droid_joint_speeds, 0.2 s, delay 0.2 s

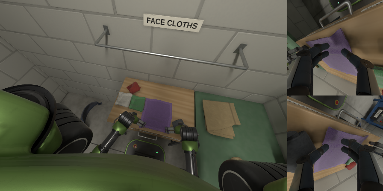R joints -10 -34 132 -10 -76 -100, 304 -132 849, 12 52 -85, -48 78 41, 30, tips 0 -24 145, 12 23 147, -12 23 147. L joints -23 -33 130 -13 -76 -88, 303 82 849, 12 -55 -83, 52 74 -42, 30, tips 0 24 145, 12 -23 146, -12 -23 146. Torso joints 648. Base. Head 14 60. Camera 95 16 1638, 49 12 -87, 24 -97 0

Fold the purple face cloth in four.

[-0.26, 0.02, -0.01, -0.18, 0.09, -0.34, 0.76, 0.000, 0.000, 0.000, 0.000, 0.000, 0.000, 0.000, 0.000, 0.000, -0.25, 0.07, -0.03, -0.21, 0.00, -0.35, 0.76, 0.000, 0.000, 0.000, 0.000, 0.000, 0.000, 0.000, 0.000, 0.000, 0.000, 0.000, 0.000, 0.00, 0.00, 0.00]
